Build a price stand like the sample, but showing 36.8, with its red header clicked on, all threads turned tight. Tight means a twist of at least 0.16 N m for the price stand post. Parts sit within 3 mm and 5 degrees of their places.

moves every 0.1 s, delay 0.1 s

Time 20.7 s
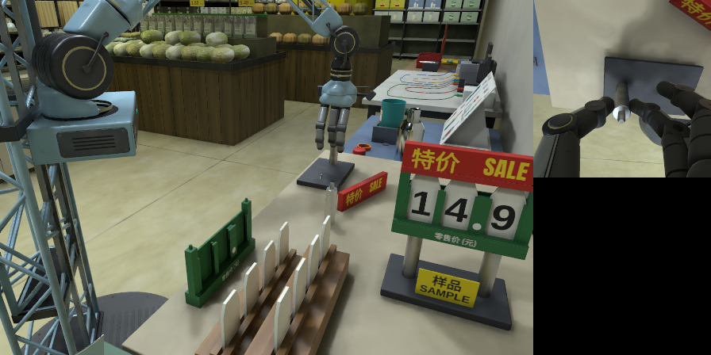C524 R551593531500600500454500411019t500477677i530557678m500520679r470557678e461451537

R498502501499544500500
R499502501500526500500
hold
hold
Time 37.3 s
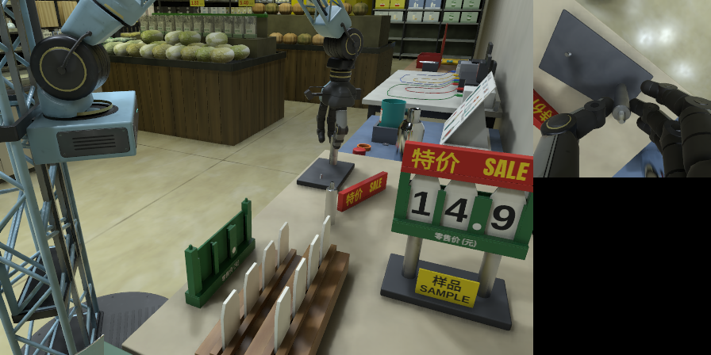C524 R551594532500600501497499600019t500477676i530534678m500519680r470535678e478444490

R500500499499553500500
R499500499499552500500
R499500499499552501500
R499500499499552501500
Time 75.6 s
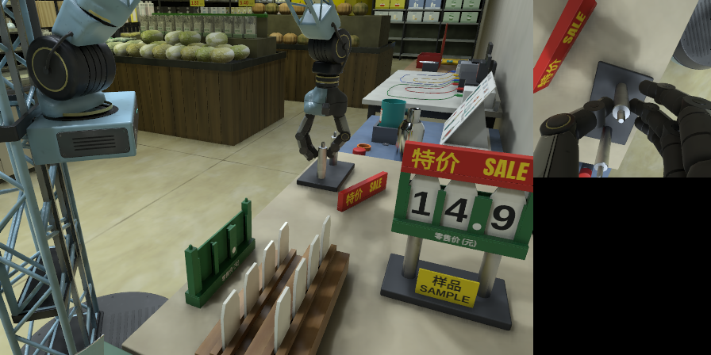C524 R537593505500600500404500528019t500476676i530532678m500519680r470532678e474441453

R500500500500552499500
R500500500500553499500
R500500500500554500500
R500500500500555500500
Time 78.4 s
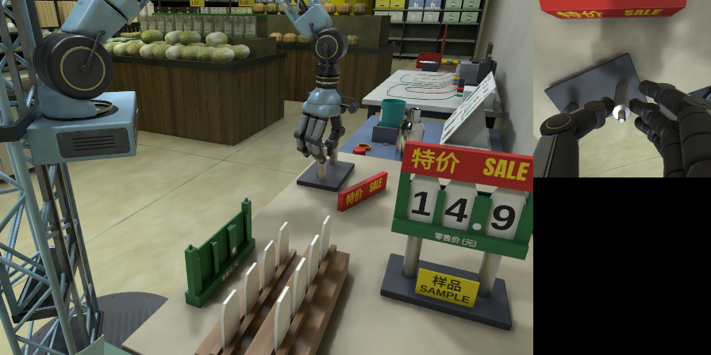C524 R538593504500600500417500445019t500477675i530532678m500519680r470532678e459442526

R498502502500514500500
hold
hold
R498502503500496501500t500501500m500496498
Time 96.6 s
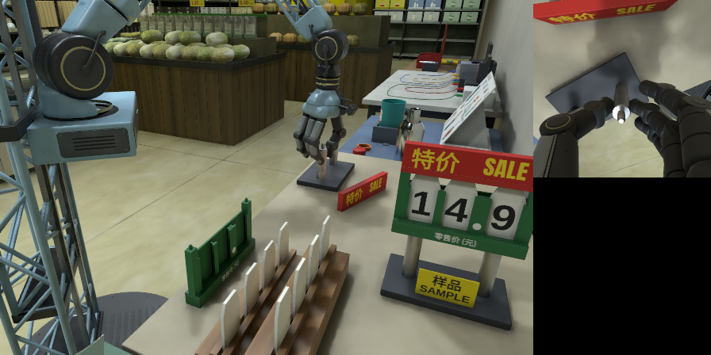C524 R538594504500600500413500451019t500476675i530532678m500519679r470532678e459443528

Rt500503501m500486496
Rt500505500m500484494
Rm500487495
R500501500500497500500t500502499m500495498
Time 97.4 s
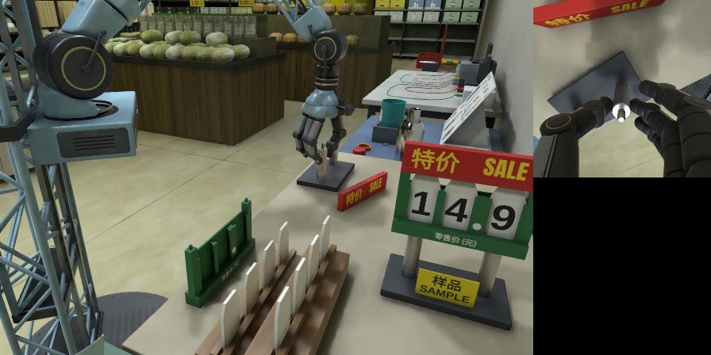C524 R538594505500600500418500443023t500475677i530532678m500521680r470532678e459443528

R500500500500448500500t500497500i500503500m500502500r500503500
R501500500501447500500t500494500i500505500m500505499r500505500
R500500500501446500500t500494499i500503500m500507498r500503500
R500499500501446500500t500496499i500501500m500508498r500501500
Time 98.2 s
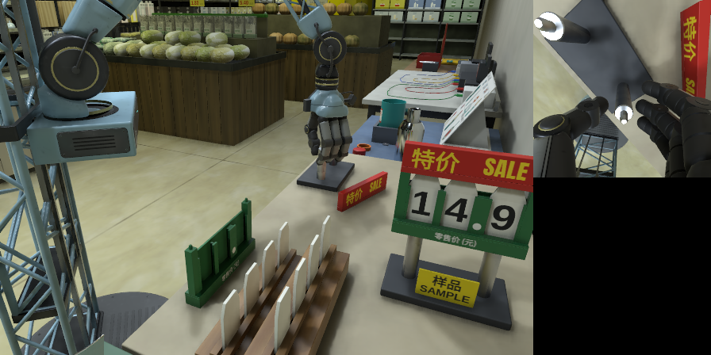C524 R538594505500600499553499415039t500468676i530536678m500530678r470535678e463436508

R500500500501446500500i500497500r500497500
R500500500501446500500i500497500r500497500
R500499500500446500500i500497500r500497500
R500499499500446500500i500497500
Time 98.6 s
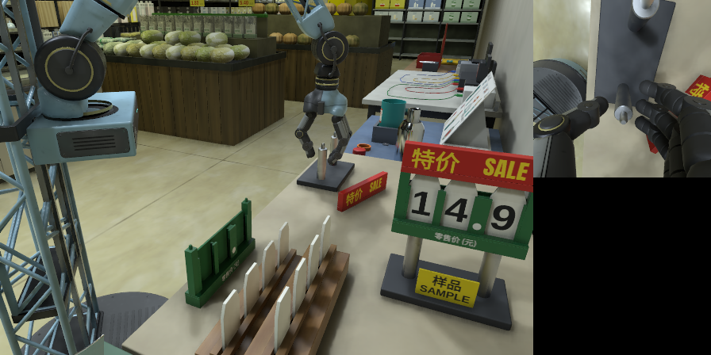C524 R538594505500600500597500477039t500468676i530532678m500530678r470532678e465435497

R499500500500445500500
R500500500501448500500i500499500r500499500
R500500500501465500500
hold
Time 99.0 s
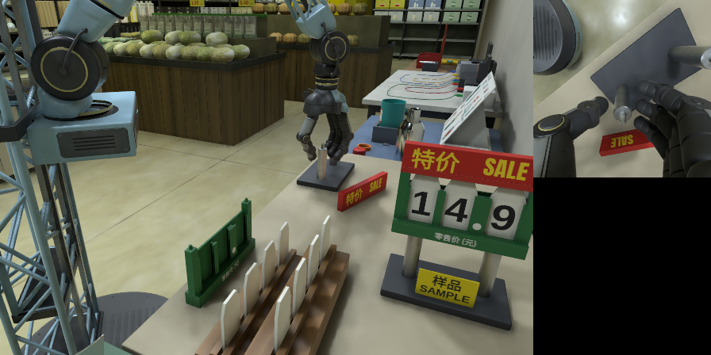C524 R538594505500600500590500543039t500468676i530530678m500530678r470530678e467434487

R500500500500498500500
hold
Rt500501500i500499500m500499500r500499500
Rt500505500i500495500m500495500r500496500
R500500500500502500500r500495500
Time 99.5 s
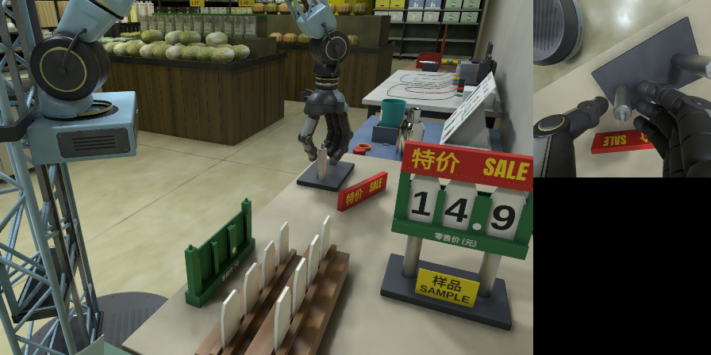C524 R538594505500600500584500554039t500468676i530530678m500530678r470530678e467434485

R501500500500503500500t500505500i500495500m500495500
R501500500500504500500t500505500i500495500m500495500r500495500
R501500500500505500500t500505500i500495500m500495500r500496500
R500500500500508500500t500505500i500495500m500495500r500495500
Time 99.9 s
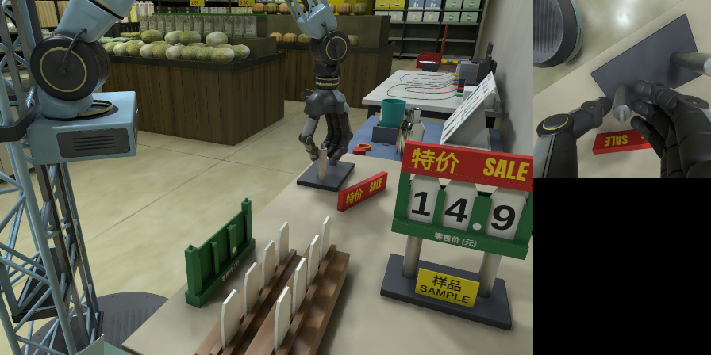C524 R538594505500600500586500551027t500473676i530524678m500524678r470524678e467434486

R499500500500512500500t500501500i500495500m500495500r500495500
R499500499500515500500t500499500i500495500m500499500r500495500
R498500499500517500500i500495500m500500499r500495500
R498500499500519500500i500495500r500495500
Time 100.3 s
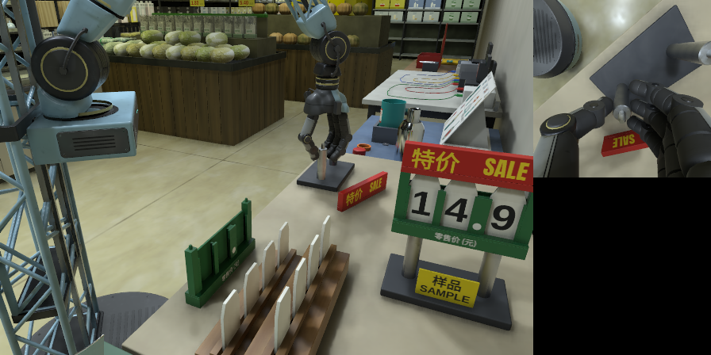C524 R538594505500600500593500537023t500475676i530517678m500521679r470518678e467434488

R498500500500520500500i500495500r500495500
R498500500500519500500i500495500m500499500r500495500
R498500501500519500500i500495500r500495500
R497500500499519500500i500495500m500499500r500495500
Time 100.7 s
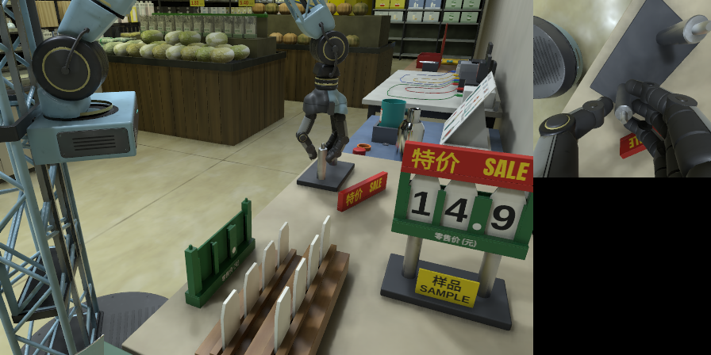C524 R537594505500600500599500510026t500475676i530512678m500524678r470513678e466434491

R498500501500520501500t500501500i500500499m500498499r500500499
R499500501500520501500t500511496i500496498m500492497r500497498
R500500501500519500500t500522491i500491496m500485495r500491496
R499500501499519500500t500528486i500487494m500481493r500487494
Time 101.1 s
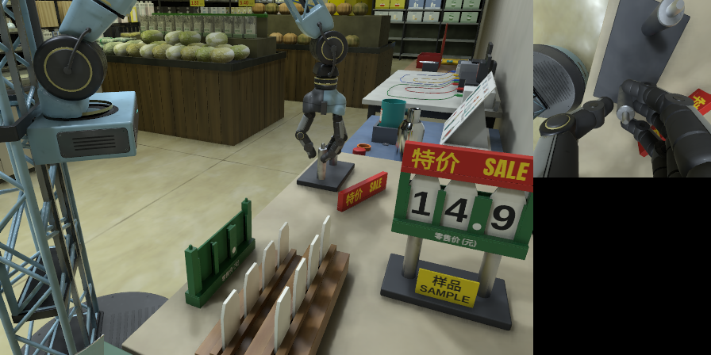C524 R537594505500600500599500485027t500475676i530508677m500526679r470509677e465434495

R499499501500519500500t500523489m500481493
R500499500500520500500i500493497m500477493r500493497
R501499499500520500500t500519491i500497499m500475492r500497499
R501500499499519500500
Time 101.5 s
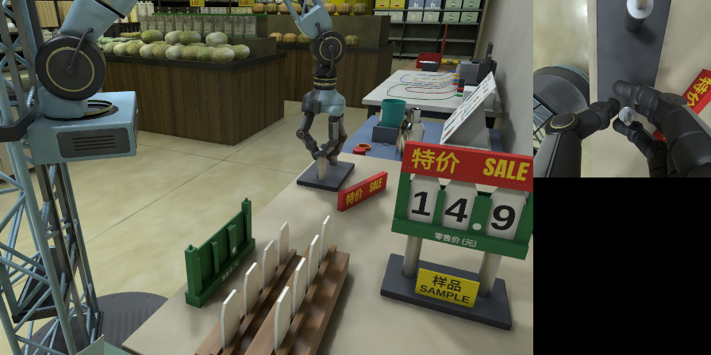C524 R537594506500600500590500456018t500486672i530495672m500527679r470496671e464434499

R501500499500515500500m500474491
R501500499500511501500
R501500499500508501500
R501500499500507500500
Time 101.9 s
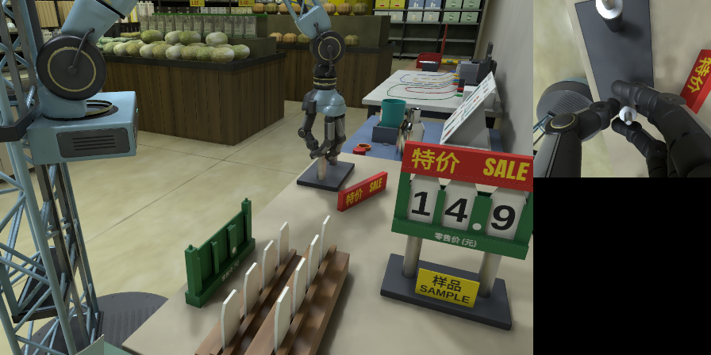C524 R537594506500600500579500438018t500486672i530494671m500527679r470495671e463435502

R500500500500498500500
hold
hold
hold
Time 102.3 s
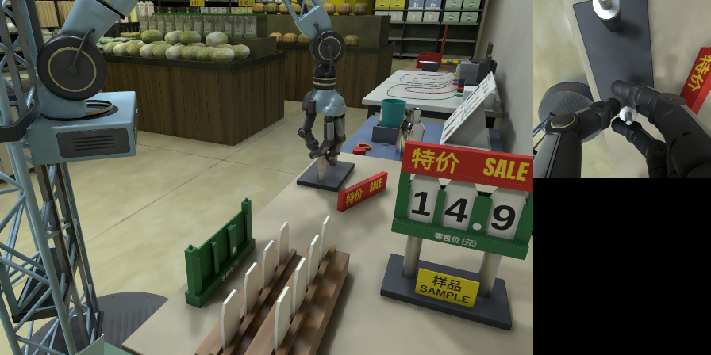C524 R537594506500600500578499438018t500486672i530494671m500528679r470495671e463435502

hold
Rt500511495m500483495
R500499500t500502499m500497499
Rt500499500i500501500m500501500r500501500
R500498500
R501496500t500499500i500502500r500502500
R501494499i500502500m500500499r500502500
R500490499t500496500i500505501m500503500r500505501
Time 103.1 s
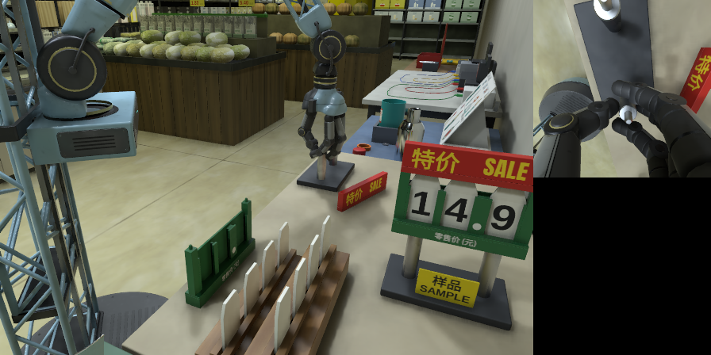C524 R537594506500600500578500438023t500484673i530495671m500530679r470496671e463435502

R499485499t500489501i500516504m500507499r500516504
R498480497500503500500t500483502i500522505r500522505
R495479492500506500500t500488502i500523505m500503500r500523505
R490482482500514500500t500495502i500517503m500499500r500516503
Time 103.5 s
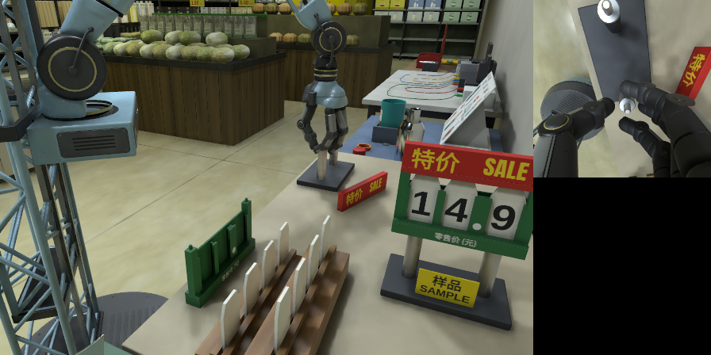C524 R537588505500600500577500437037t500475674i530509675m500535678r470510675e459432501

R484486474499522500500t500500501i500510502m500498500r500509502
R481489467499528500500i500505501m500497500
R478490462499532500500r500502500
R475492456499537500500i500502500m500497500
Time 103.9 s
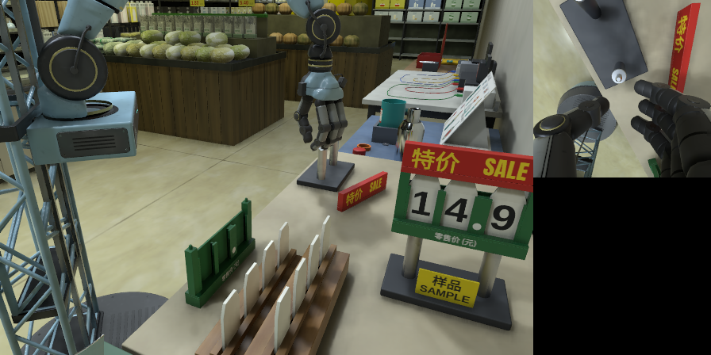C524 R532582497501600499561499421042t500469676i530525678m500534678r470526678e452426499

R473493453498541500500m500497500r500501500
R470494449498543501500m500497500
R469494446498545501500m500497500
R469495444498546501500m500497500
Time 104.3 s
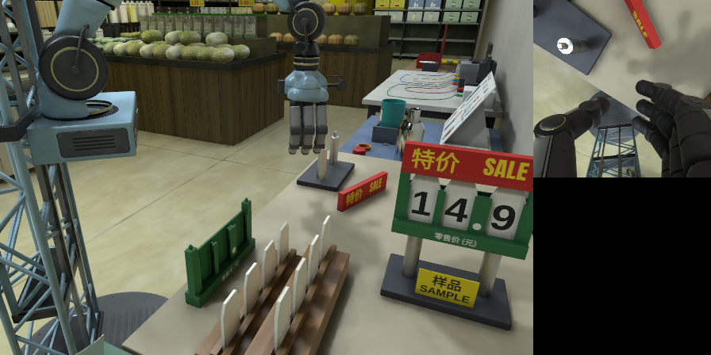C524 R520578477500600498504498400037t500470676i530527678m500530678r470527678e445422496

R469497445498547501500
R469498445498547502500
R468499444498547502500
R469499444498547502500
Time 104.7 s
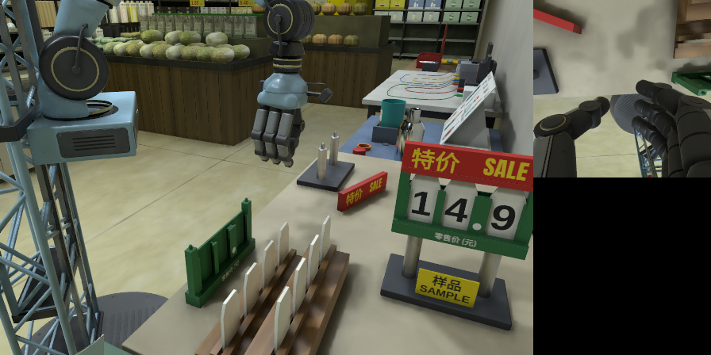C524 R507577454497600498441496419034t500470676i530528678m500528678r470527678e442420493

R468500444498547503500
R469502443498547503500
R469504444499546503500
R470505446499545502500
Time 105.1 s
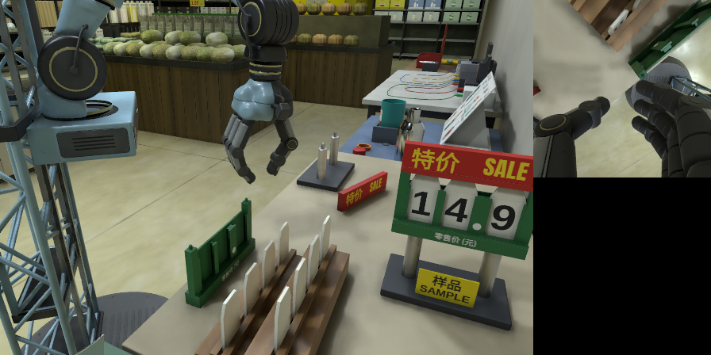C524 R494577430493600499404494474034t500470676i530528678m500528678r470527678e447422490

R471505449499542502500
R475507455499534502500
R479509463500525501500
R485511473500513501500
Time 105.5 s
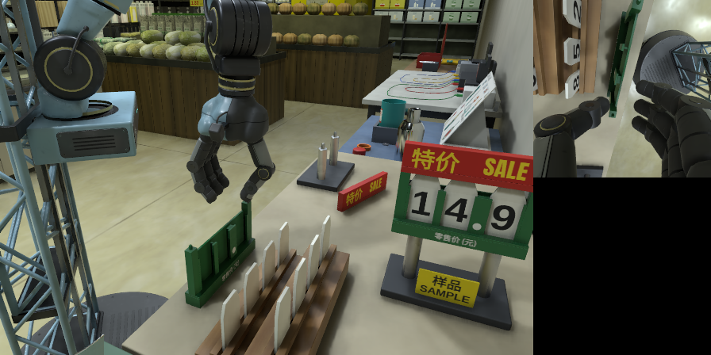C524 R482579409492600503406491532034t500470676i530528678m500528678r470527678e458428483

R490512483499505501500
R496508492
hold
hold
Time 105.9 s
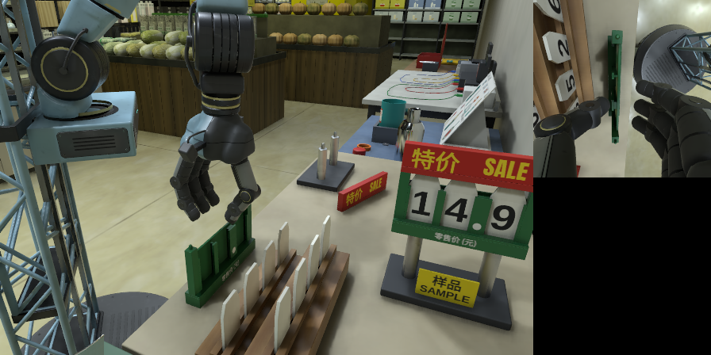C524 R477583401492600504411491544034t500470676i530528678m500528678r470527678e465432477

hold
hold
R500500500
R500503499t500503500i500497500m500496500r500497500
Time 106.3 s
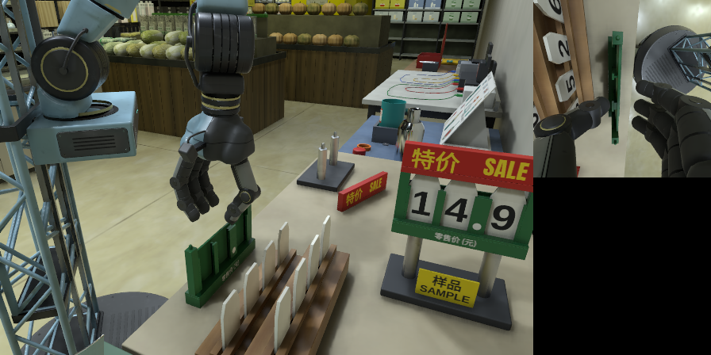C524 R477583401492600504411491544034t500470676i530528678m500528678r470527678e465432477

R499509499t500505500i500495500m500495500r500496500
R499515498m500495500r500496500
R499520499500500499500t500504500i500496500m500496500r500496500
R499522499t500506498i500497499m500496499
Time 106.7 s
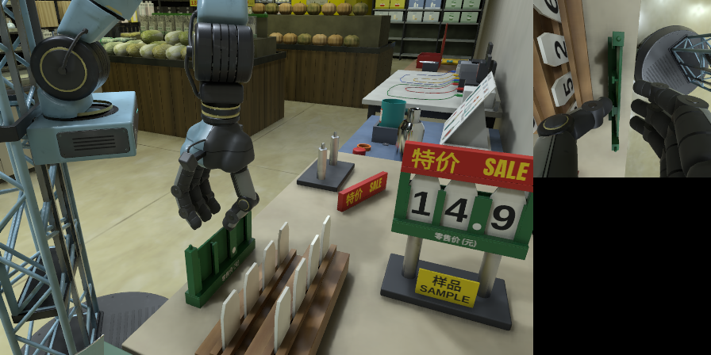C524 R477587400492600504410491544025t500474676i530523678m500523678r470523678e467433476

R500521500t500501500i500499500m500499500r500500501
R500517501t500502500i500499500m500499500r500499500
R500513501t500507498i500496499m500496499r500496499
R500508500t500499500i500501500m500499500r500499500
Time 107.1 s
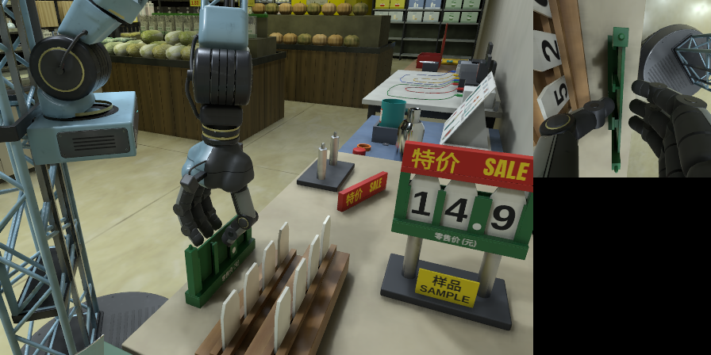C524 R477596401492600504410491543020t500477675i530521678m500520678r470522678e472437471

R500504500t500498501i500501500m500501500
Ri500501501
hold
hold
Rt500503500i500498500m500497500r500496500
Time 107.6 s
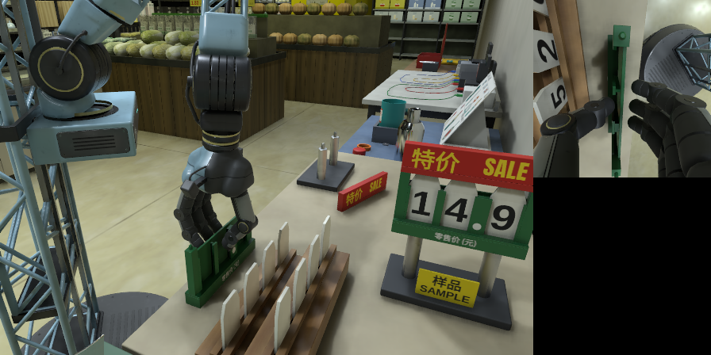C524 R477597401492600504410491543020t500477676i530521678m500521678r470521678e473438470

Rt500505500i500495500m500496500r500495500
Ri500495500m500496500r500495500
Rt500504500i500495500m500495500r500495500
Rt500504500i500495500m500496500r500495500
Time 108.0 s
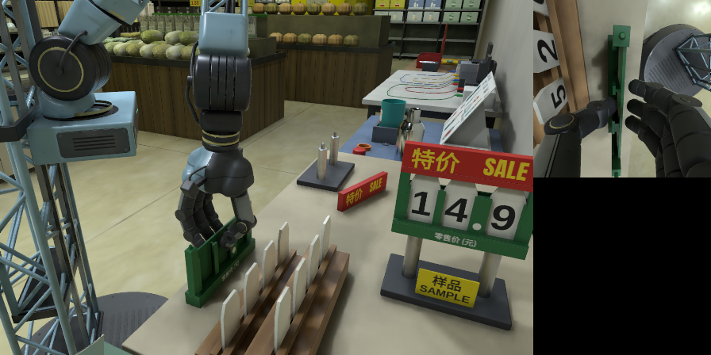C524 R477597401492600504410491543013t500481676i530517678m500517678r470516678e473438470

Rt500504500i500495500m500495500r500495500
Rt500504500i500495500m500495500r500495500
Rt500502500i500495500m500495500r500495500
Rt500499500i500495500m500495500r500496500
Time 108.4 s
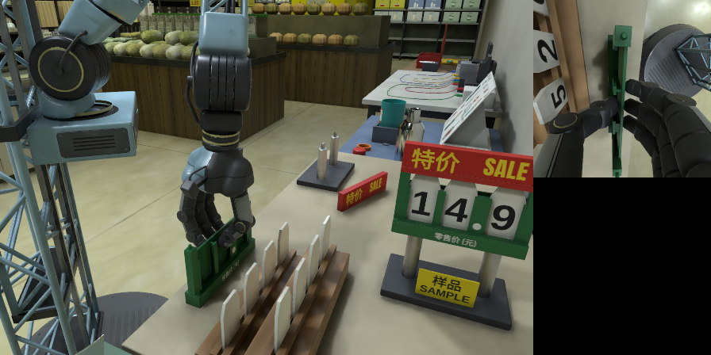C524 R477597401492600504410491543003t500485676i530511678m500511678r470510678e473438470

Rt500505498i500498499m500498499r500497499
Rt500517492i500493496m500494496r500492496
Rt500527486i500488494m500489494r500488493
Rt500528485i500486493m500487494r500486493
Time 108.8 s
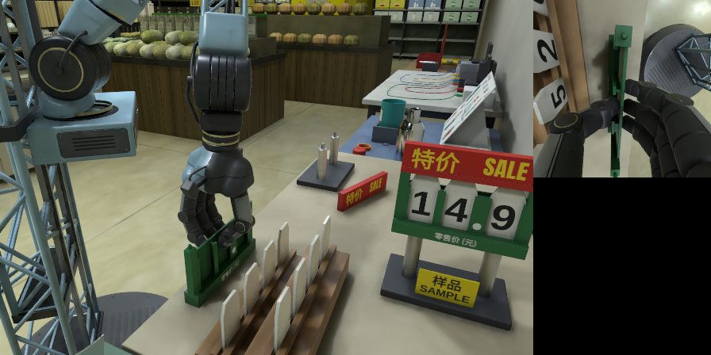C524 R477597401492600504410491543000t500486675i530509678m500508677r470508678e473438470

hold
hold
R500492500500498500500
R500484501500495500500
R502474504500490500500
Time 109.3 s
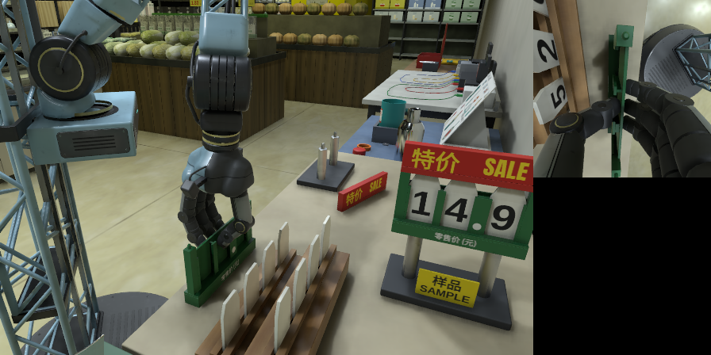C524 R477597401492600504410491543000t500487675i530508677m500508677r470508678e473438471

R504466508500483500500
R509460516500475500500
R514458525500469500500
R519461534500465500500
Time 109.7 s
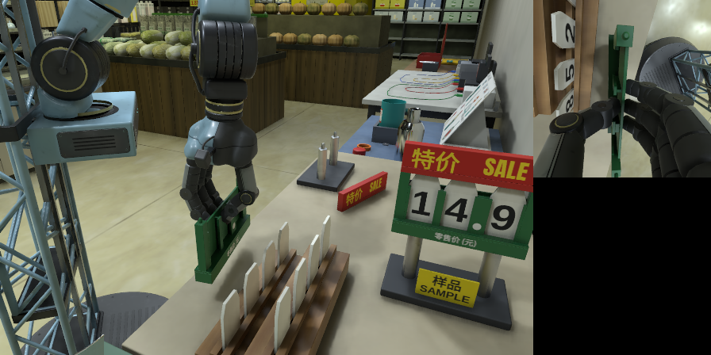C524 R479584404492600502403492521000t500487675i530508677m500508677r470508678e461429477

R523465539500463500500
R525471542500463500500
R526475545501464500500
R527479547501464500500
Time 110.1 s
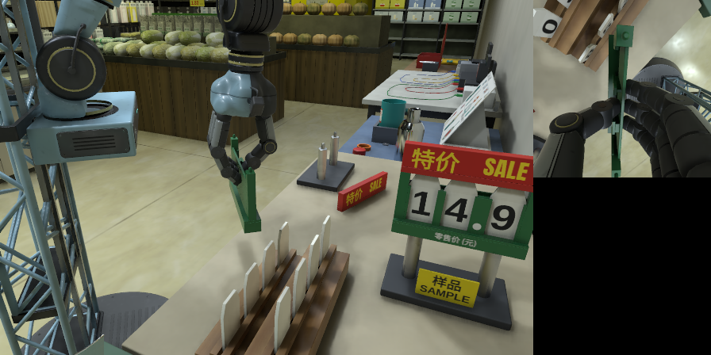C524 R488569419492600497405492471000t500487675i530508677m500508677r470508678e442419486

R528482548501464500500
R529485548500463500500
R529487549500463500500
R529489549501464500500
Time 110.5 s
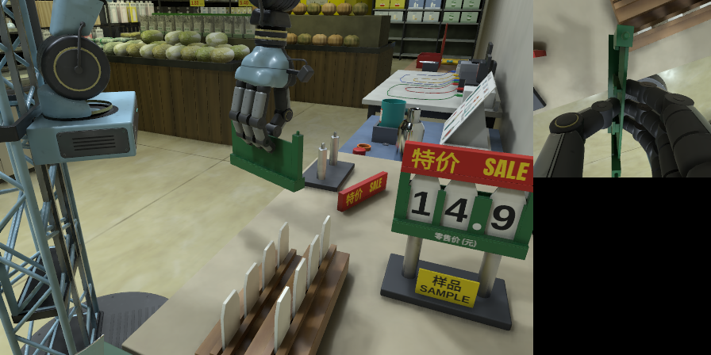C524 R499561439494600493432491427000t500487675i530508677m500508677r470508678e431415490

R528491549501464500500
R529492550501464499500
R529493550501464499500
R529494550501464499500
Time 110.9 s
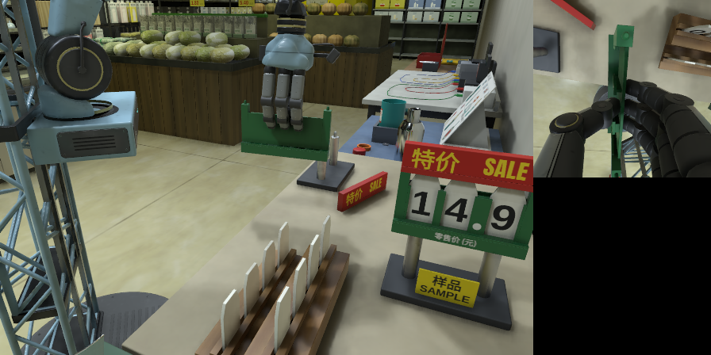C524 R511558459498600491478490403000t500487675i530508677m500508677r470508678e428414492

R529497550501464500500
R529498550501464500500
R529499549501464500500
R530500549501463499500
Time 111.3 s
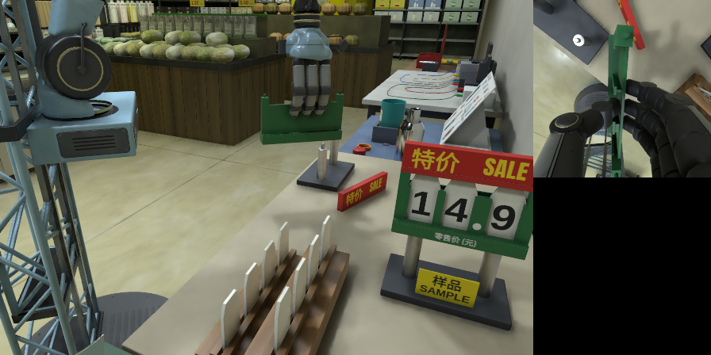C524 R522556478501600491523491403000t500487675i530508677m500508677r470508678e431416496

R529502549501464499500
R529504549501464499500
R529506547501466500500
R526508542501472500500
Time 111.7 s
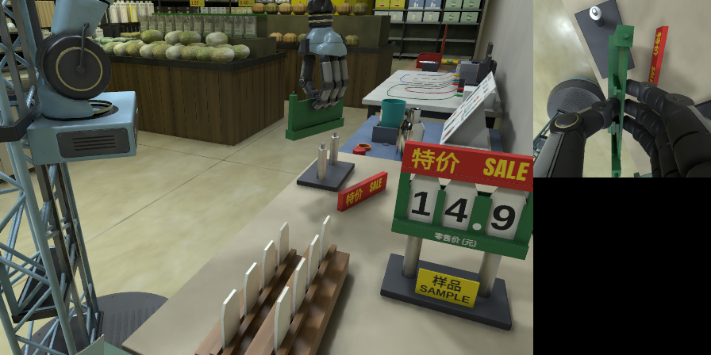C524 R534557498506600493568491427000t500487675i530508677m500508677r470508678e437419501

R522510535501481500500
R516511526501490499500
R510512517501496499500
R505508508
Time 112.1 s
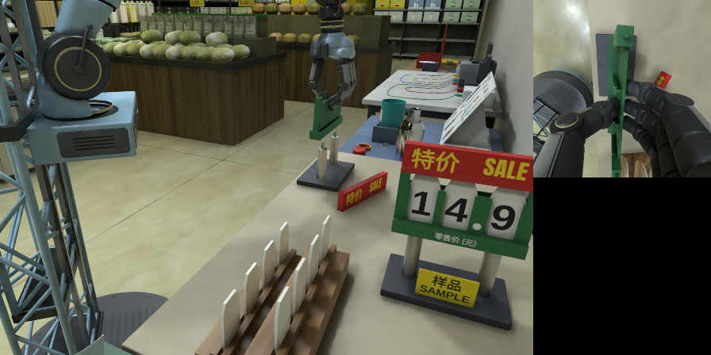C524 R544561515507600495589492456000t500487675i530508677m500508677r470508678e446425505

hold
hold
hold
hold
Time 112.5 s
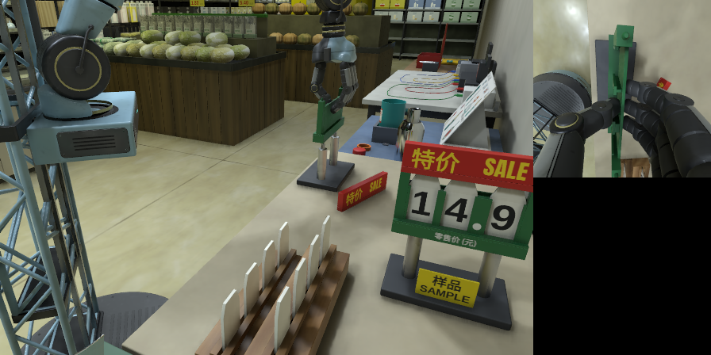C524 R546563518508600496590491458000t500487675i530508677m500508677r470508678e448426507

hold
R500500500
R501503500499500500500
R501505500498499499500
R501505500
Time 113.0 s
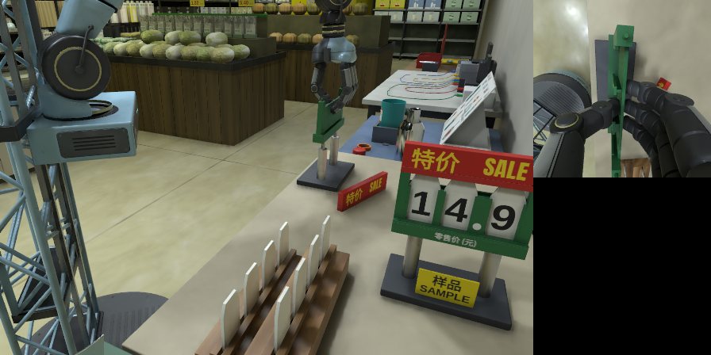C524 R546564518508600496590491458000t500487675i530508677m500508677r470508678e448426507

R500504500
R500504500
R500504500i500485493r500485493
R499503500
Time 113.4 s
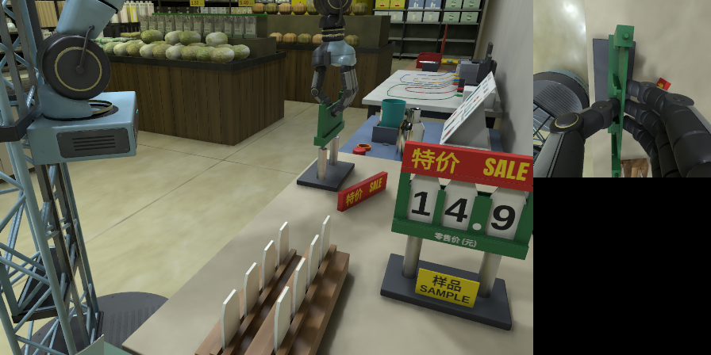C524 R546566518509599495590490459000t500487675i530508677m500508677r470508678e449427508

R499502500
R500503500
R500504500
R500505500
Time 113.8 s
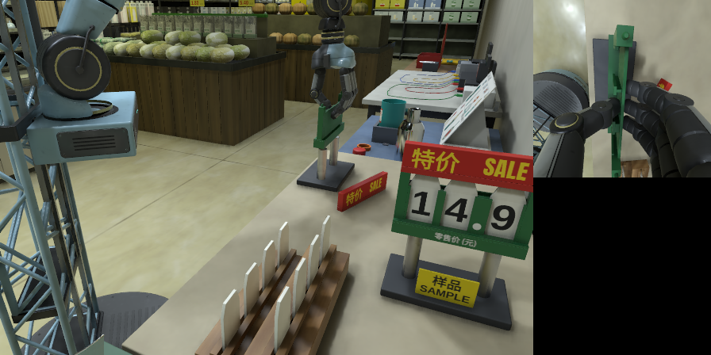C524 R546568519509599495590490459000t500487675i530508677m500508677r470508678e449427508

R500505500
R500504500
hold
R500501500
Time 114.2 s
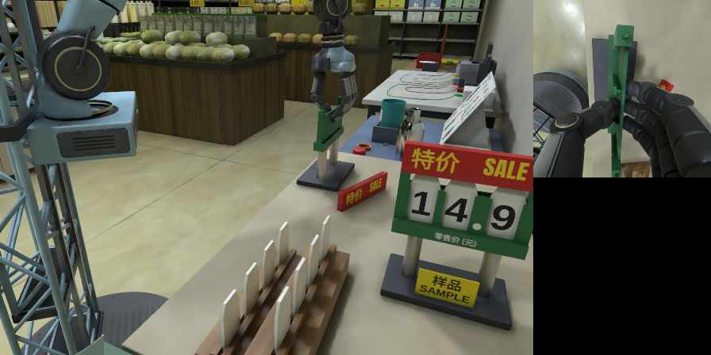C524 R546570519509599495590490459000t500487675i530508677m500508677r470508678e450428509

R500502500
hold
R500502500
R500503500
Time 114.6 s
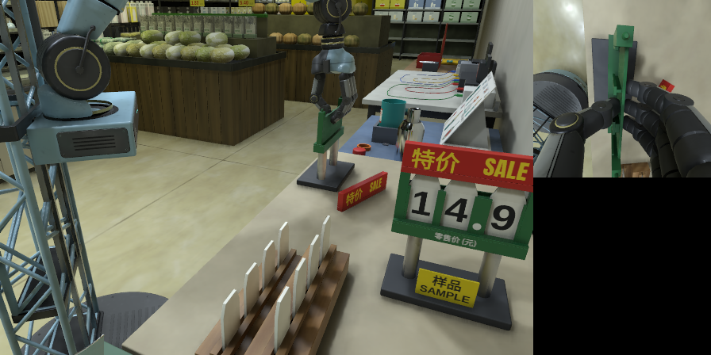C524 R546571518509599495590490459000t500487675i530508677m500508677r470508678e451429509

R500503500
R500499500
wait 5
Rt500514494i500492497m500494498r500492497
Rt500501500i500499500m500499500r500499500
R500499500t500499500i500501500m500501500r500501500
R500498500
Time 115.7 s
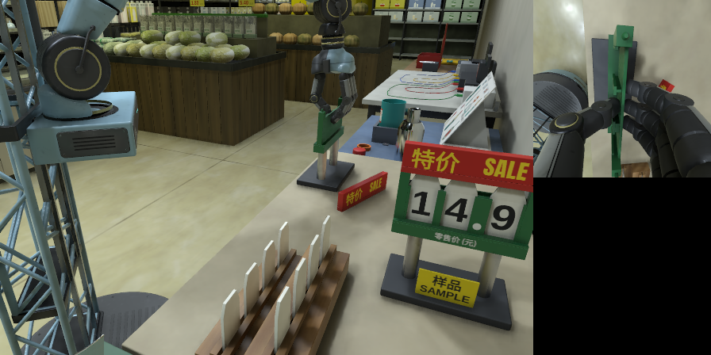C524 R546571518509599495590490459000t500486675i530509678m500509677r470509678e451429509

R500497500t500500499i500501499m500501499r500501499
R500495500t500500499
R499490500t500496500i500505500m500505500r500505500
R500484500t500490500i500510500m500510501r500511500
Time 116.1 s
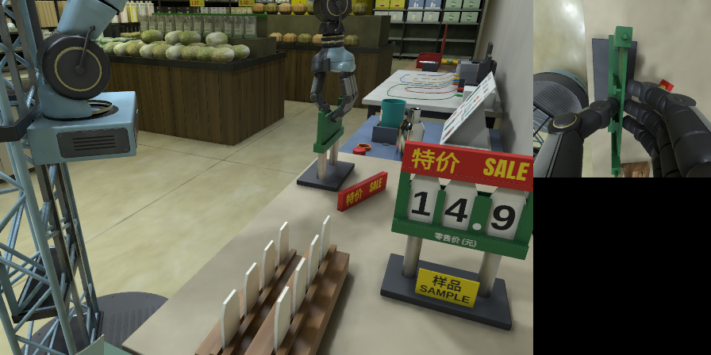C524 R546570519509599495590490459002t500485675i530510678m500510677r470510678e450428509

R500478499t500487501i500513501m500513501r500513501
R499474496i500511501m500510501r500511501
R497472489t500495500m500506500r500506500
R496472481t500499500m500503500
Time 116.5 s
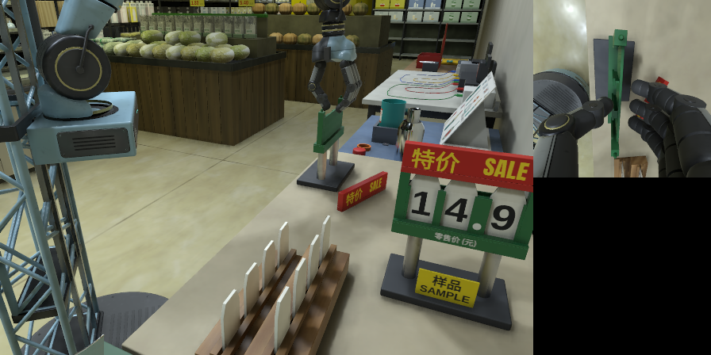C524 R546563518509599495590489459023t500475676i530521678m500521678r470521678e446425507

R494476470
R492481460
R490486451
R489491446
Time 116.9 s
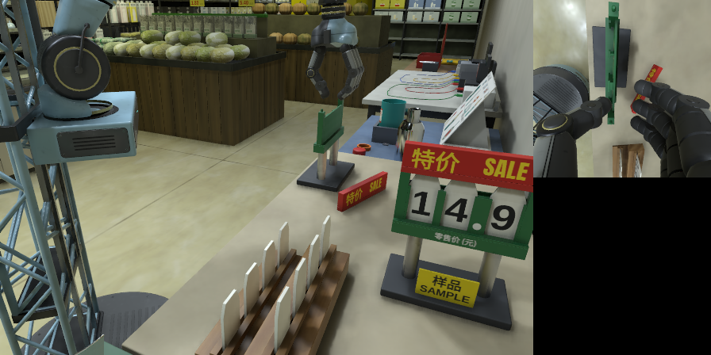C524 R544551507509599495590489459030t500472676i530526678m500525678r470525678e440420499

R488496442500499500500
R487500439
R487503437
R487505437
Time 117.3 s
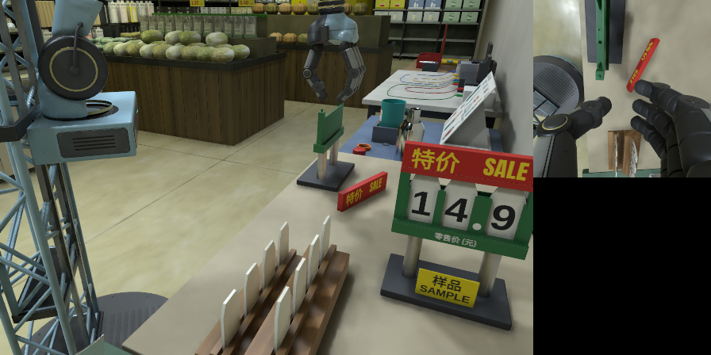C524 R539549483510599495591489459030t500472676i530526678m500525678r470525678e435416489

R487507437
R487509437
R487511438500500499500
R488512438
